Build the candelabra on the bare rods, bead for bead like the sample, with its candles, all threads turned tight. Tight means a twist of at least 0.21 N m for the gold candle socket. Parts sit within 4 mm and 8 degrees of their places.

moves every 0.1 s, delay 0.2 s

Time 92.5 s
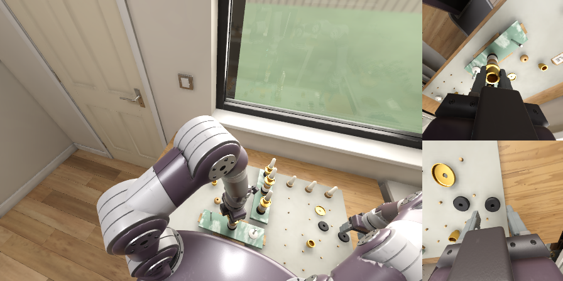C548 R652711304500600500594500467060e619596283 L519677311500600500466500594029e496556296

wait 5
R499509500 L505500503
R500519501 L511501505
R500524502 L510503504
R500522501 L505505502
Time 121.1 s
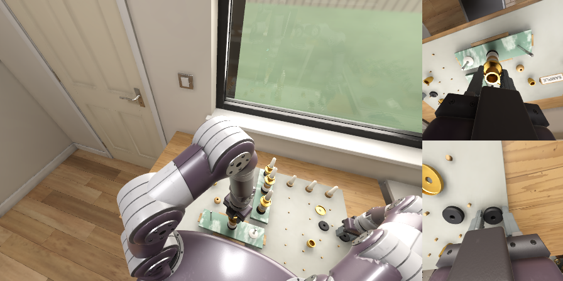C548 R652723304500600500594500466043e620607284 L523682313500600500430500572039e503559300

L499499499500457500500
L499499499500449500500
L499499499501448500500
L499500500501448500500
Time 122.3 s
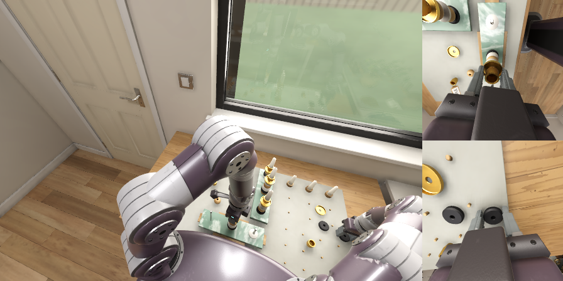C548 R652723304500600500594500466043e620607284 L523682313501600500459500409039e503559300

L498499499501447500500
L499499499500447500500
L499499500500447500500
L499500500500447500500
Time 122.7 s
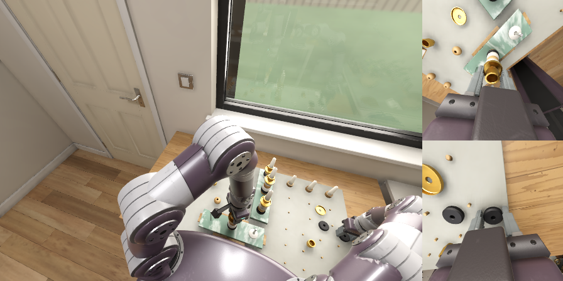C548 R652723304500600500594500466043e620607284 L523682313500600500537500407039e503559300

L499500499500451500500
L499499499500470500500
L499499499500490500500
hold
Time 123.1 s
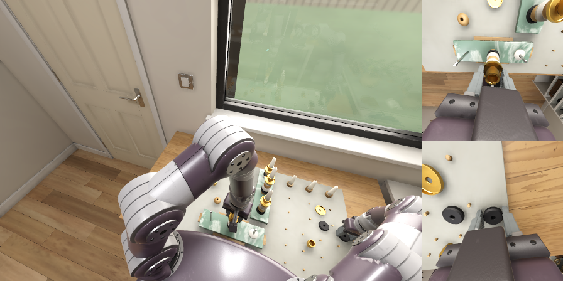C548 R652723304500600500594500466043e620607284 L523682313500600500592500461039e503559300

L498500499500501500478
hold
L499499500
hold
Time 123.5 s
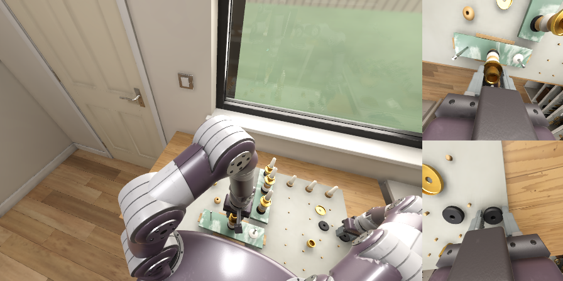C548 R652723304500600500594500466043e620607284 L523682313500600500595500469031e504559300

L499499500500503500500
L499499500500522500500
L499499500500543499500
L499499500500552499500
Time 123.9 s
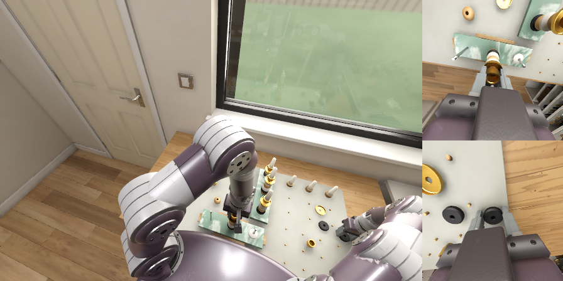C548 R652723304500600500594500466043e620607285 L523682313500600500594500467029e504559300

L499499500500554499500
L499499500500554499500
L499499499500553499500
L499499499499554499500
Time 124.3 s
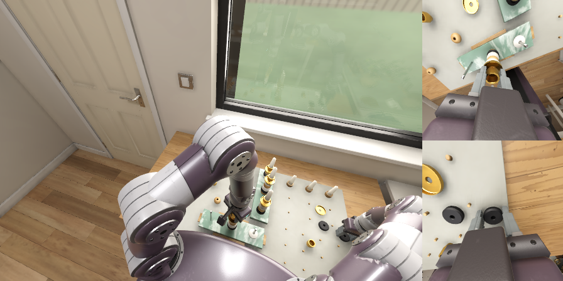C548 R652723304500600500594500466043e620607285 L523682313500600500548500413029e503559300

L499499499499554500500
L499499499499554500500
L499499499499554500500
L499499499499554500500
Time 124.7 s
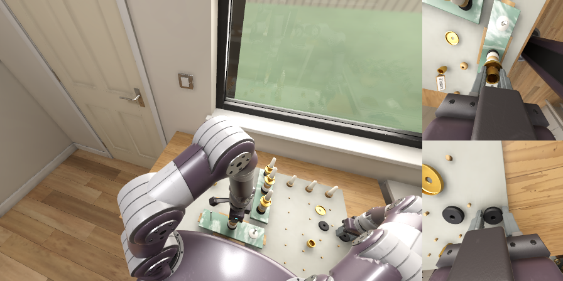C548 R652723304500600500594500466043e620607284 L523682313500600500469501405029e503559300

L499499499499554500500
L499499499499555500500
L499500499500551500500
L499500500500532500500
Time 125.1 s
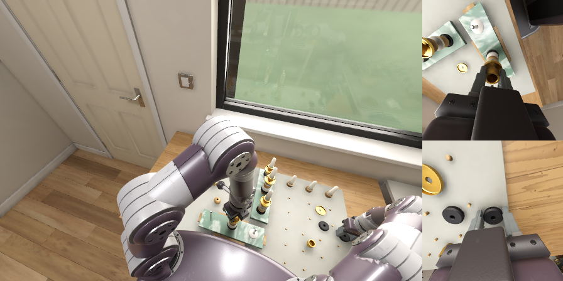C548 R652723304500600500594500466043e620607284 L523682313500600500410500457029e503559300

L499500500500512500500
hold
hold
L499499500500520500500
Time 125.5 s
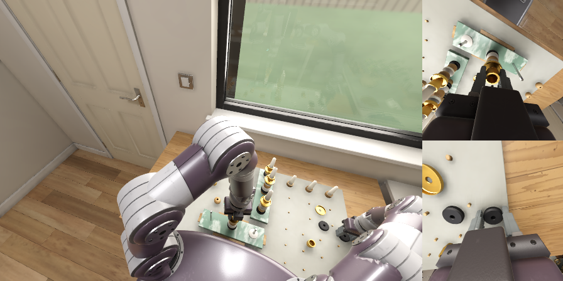C548 R652723304500600500594500466043e620607285 L523682313500600500400500504029e503559300

L499499500500537500500
L499499499500527500500
L498500499500510500500
hold
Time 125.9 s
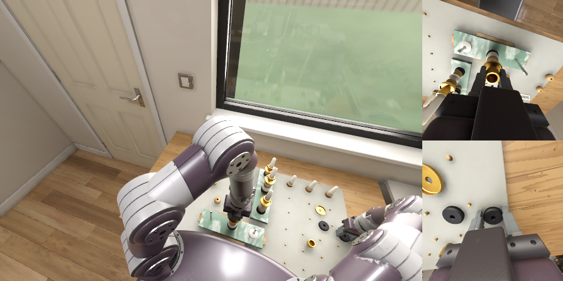C548 R652723304500600500594500466043e620607284 L523682313500600500405500531029e503559300

hold
L499500499500501500515
hold
hold
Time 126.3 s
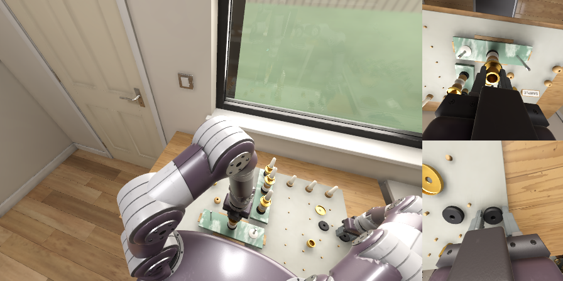C548 R652723304500600500594500466043e620607285 L523682313500600500408500538029e503559300

hold
R499497500 L498496500500499500500
R495487500 L497484500500497500500
R488475501500499500500 L494474502500492500500
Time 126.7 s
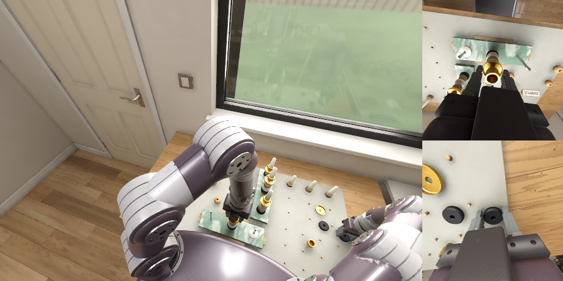C548 R652723304500600500594500466043e620607284 L523682313500600500408500539044e503559300

R474469504500496500500 L480476513500481500500
R460469507500494500500 L465484525500472500500
R454471508500492500500 L458498531500469500500
R452472508499491501500 L456509533500469500500
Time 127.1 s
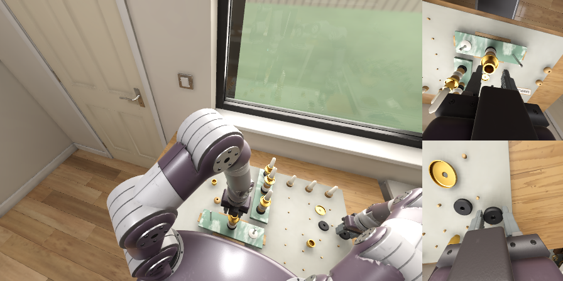C547 R647715306500600500595500469043e616597286 L519674316500600500403500525044e495553299

R451474507499491501500 L457517533500470501500
R451475507500491501500 L459520533500471501500
R451476507500492501500 L460522532501471501500
R450477506500492501500 L461524532501472501507
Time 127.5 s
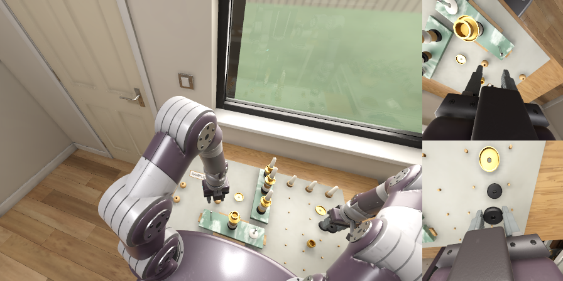C548 R627703309501600500598499481043e606581290 L502676330501600499402501479044e487554309

R449478507500491501500 L461527532501472501500
R449479507500491501500 L461528532501471501500
R450480507500492501500 L463529532501472501500
R449480506500492501500 L464530531501472501500
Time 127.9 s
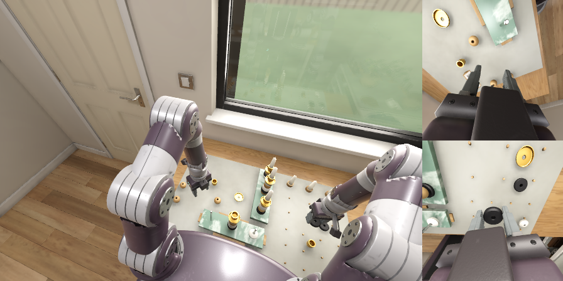C548 R606693312501600500600499494043e591569294 L485687344501600499420500440051e478563324

R449482506499491501500 L465531531501471501500
R449483507499491501500 L467530530501472501500
R448483507500492501500 L473526525501475501500
R448485506500492501500 L481520517501481501500
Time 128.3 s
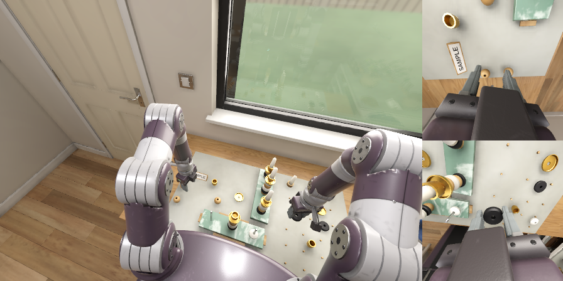C548 R584685315501600500600499507043e575561295 L470700358501600499453500412051e467576336

R448486506500491501500 L490510509501490501500
R448487506500491502500
R448489506500492502500
R447490506500492501500 L501500499
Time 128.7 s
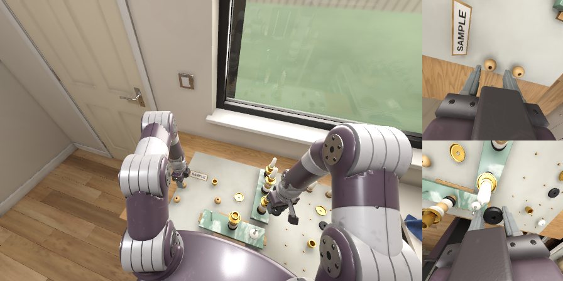C548 R561678318502600500598498519043e558555293 L461708367501600500479500402051e462586341

R446491507500491501500 L500500499500499500500
R446494506500491501500
R446497506500491501500 L500499499500500500500
R446499506500491502500
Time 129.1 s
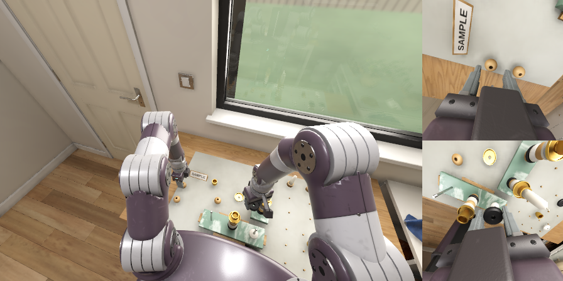C548 R538674322501600500595499532043e544553291 L461709367500600500480500402051e461586342

R446503506500491502500 L501499499
R447508506500491501500
R450516506500491501500
R455523505501491501500
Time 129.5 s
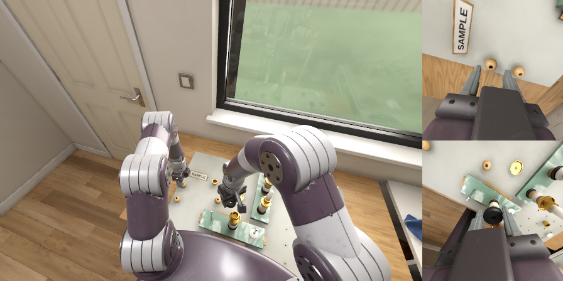C548 R515674324501600500590499544043e530557291 L461709367500600500480500402051e462586342

R470523503501492501500
R484520501500495501500
R493514500500497501500
R497507500501498501500
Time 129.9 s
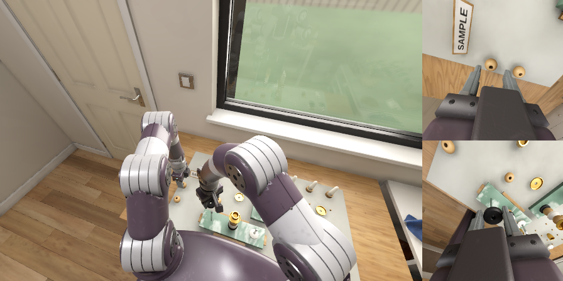C548 R497682326501600500583499555043e518566294 L461709367500600500480500402051e462586342

hold
hold
hold
hold
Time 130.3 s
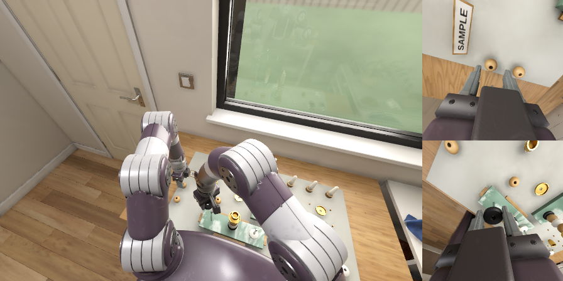C548 R494686327500600500582500558043e516570296 L461709367500600500480500402051e462586342

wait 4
R501500498
R502500498 L502498499
R502499498
hold
hold
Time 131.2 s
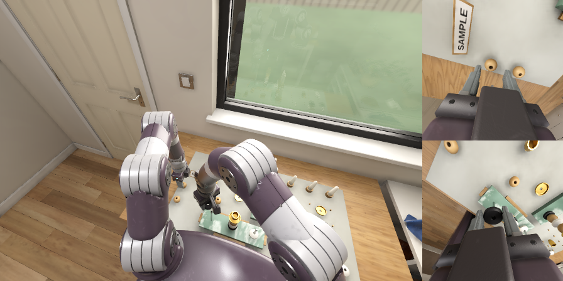C548 R495687327500600500582500558043e516570296 L461708367500600500480500402051e462586342

hold
R507499490 L501501500500495500500
R512499482 L501504500500490500500
R510500484 L501507500500486501500
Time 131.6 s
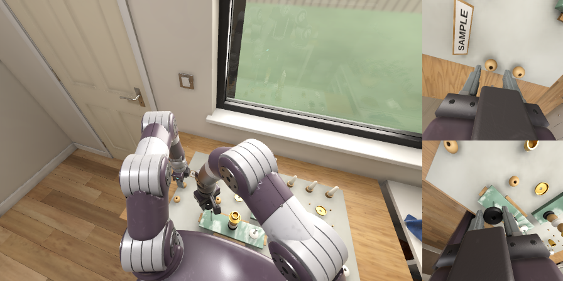C548 R495686326500600500582500558043e516570296 L462709367500600500481500402051e462586342

R506504490 L501510501500484501500
R503507495 L501517502501487500500
R501510498499500500506 L501522501501492500500
R501514499497500498500 L500520499500496500500
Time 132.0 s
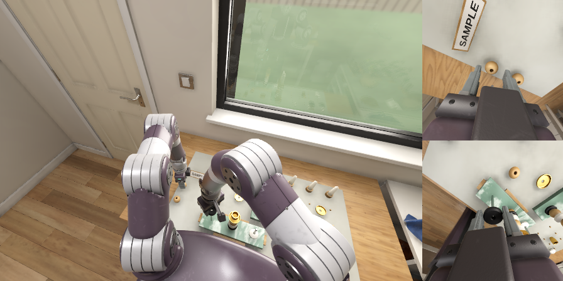C548 R498688321500600500582500558043e517568295 L462713368500600500502500400051e462589343

R501519499494500496500 L501514498
R501523499491500493500 L501507499
R501523499488500492500 L501501499501500500460
R501523499487500491500 L500499499501500500460
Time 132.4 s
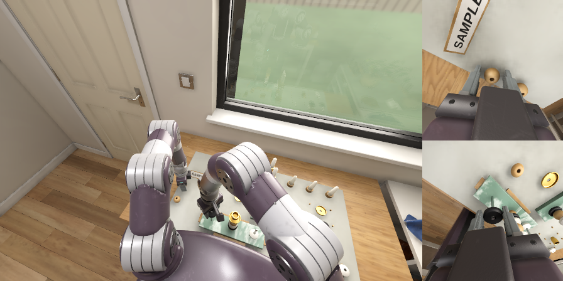C548 R499695321505600493582500558043e515574298 L462721368500600499507499400051e462597345

R501525499488500491500 L500499499500500500461
R501529499493500494500
R501531499497500497500
R501526499499500499500
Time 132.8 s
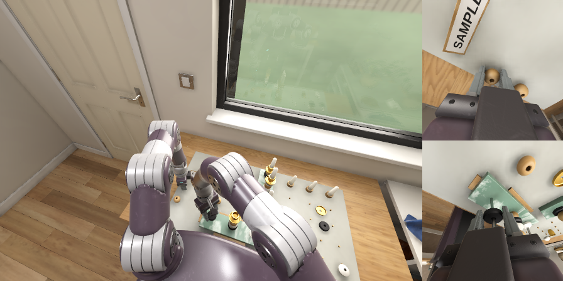C548 R499706321518595474582500558043e510591305 L462721368500600500507500400034e462598345

R501518499
R501509499
hold
hold
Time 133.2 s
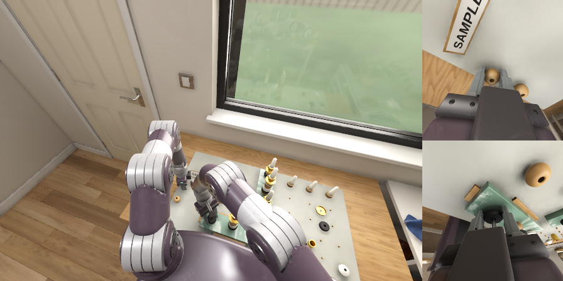C548 R499717320520594472582500558043e509603307 L462721368500600500507500400034e462598345

hold
R501499499500500500515
hold
hold
hold
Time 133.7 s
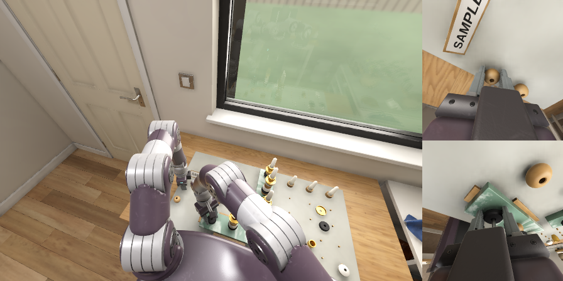C548 R499717320520594472582500558051e509603307 L462721368500600500507500400034e462598345

R498495501502500502500
R496488504506500505500
R494481508510500507500
R491476512513500509500
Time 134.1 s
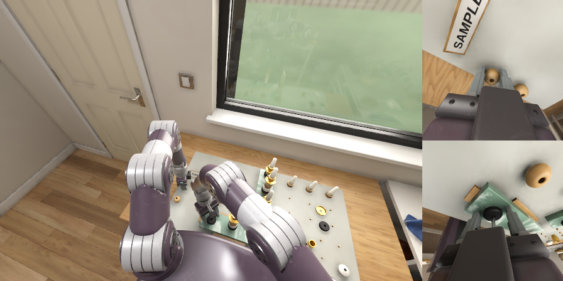C548 R499716321519595473582500558058e509602307 L462721368500600500507500400034e462598345

R490471514514500510500 L501493498500499500500
R492468512513500509500 L502483498500498500500
R498462507510502506500 L508473493500494500500
R506454499504504503500 L516467484500488500500
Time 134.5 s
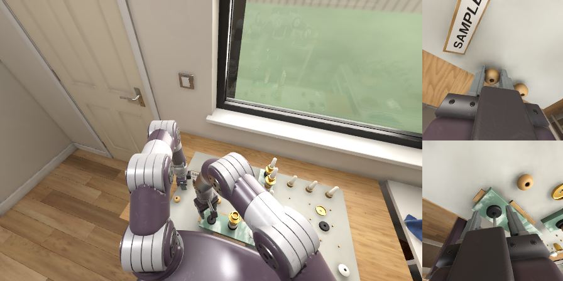C548 R495706326506599491582500558058e511588303 L462720368500600500508500400034e462597345

R516451492501505501500 L523466477500484501500
R527455488500506500500 L527468473499484500500
R536463485499506499500 L529470471499484500500
R542470482499505499500 L530472470499484500500
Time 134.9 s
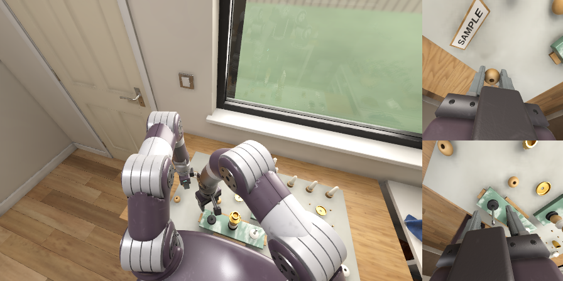C548 R497687327499600501584500554058e518570296 L468707362500600501524501403034e468584340

R546479479499505499500 L531474469499484500500
R549486478499506499500 L531476468500484500500
R550491478499506499500 L532479468500484500500
R551496478499505499500 L533481467499484499500
